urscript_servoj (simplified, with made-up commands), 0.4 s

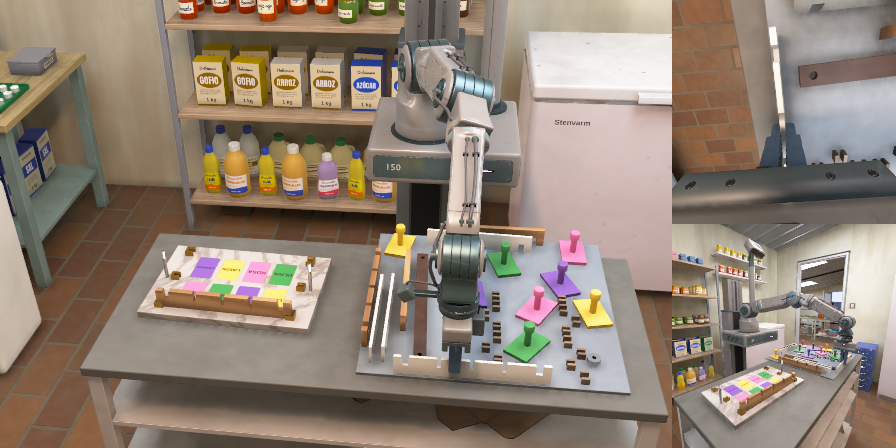R joints -15 73 -20 47 22 63 88, 754 90 37, 0 1 -100, -100 0 0, 5. Torso joints 421. Base. Camera 1835 69 1009, -83 -14 -54, -14 99 -3
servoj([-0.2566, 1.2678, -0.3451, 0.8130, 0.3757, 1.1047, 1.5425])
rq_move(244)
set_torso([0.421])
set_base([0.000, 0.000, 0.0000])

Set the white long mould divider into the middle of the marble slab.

servoj([-0.2587, 1.2444, -0.3473, 0.8236, 0.3729, 1.1159, 1.5415])
rq_move(255)
set_base([0.000, 0.000, 0.0002])
